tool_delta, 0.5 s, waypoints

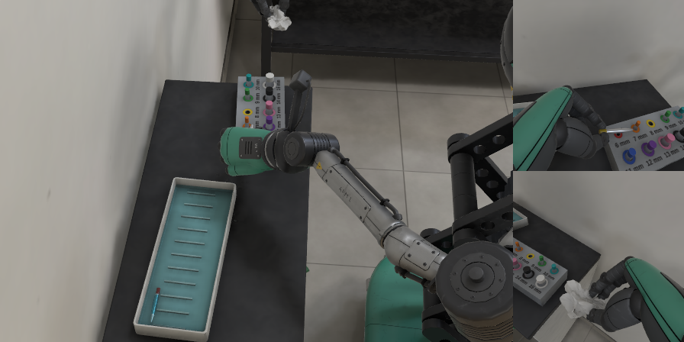R 30 839 1152, 5 93 -36, -99 -1 -15, 9, tips 13 28 126, 25 54 126, 7 51 127, -10 43 57, -22 42 51. L -19 879 838, 3 76 65, 100 0 -5, 0, tips 15 -35 124, 16 -54 126, 6 -45 65, -10 -41 58, -21 -41 52. Base. Camera 960, 0 75 66, 100 0 0

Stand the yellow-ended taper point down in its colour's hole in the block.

R500500500500500500491t503516496i498493498m499492496r500500500l501500500 L535509484487437537500t503488496i502512495m500500498r500498498l501500500 B500500500
